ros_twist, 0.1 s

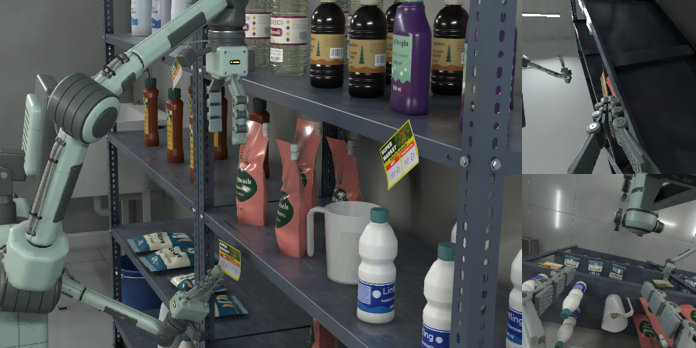R 431 -216 708, 0 0 -100, 0 100 0, 116. L 553 205 304, 36 -54 76, 93 15 -33, 0. Camera -59 -1636 987, 35 91 -22, 93 -36 1

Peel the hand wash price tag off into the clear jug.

right_twist: {linear: {x: 0.000, y: 0.000, z: 0.000}, angular: {x: 0.00, y: 0.00, z: 0.00}}
right_gripper: {position: 0.116}
left_twist: {linear: {x: -0.016, y: -0.148, z: 0.200}, angular: {x: 0.87, y: 0.29, z: 0.26}}
left_gripper: {position: 0.000}
